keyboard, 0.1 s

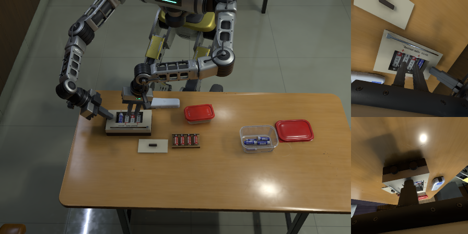R -279 1177 976, 65 76 0, 0 0 100, 0. L -183 1150 972, -27 96 -4, -95 -27 -17, 17. Base. Camera 1755, -1 77 64, 100 1 0

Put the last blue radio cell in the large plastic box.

L> a12 f4 w3 e3
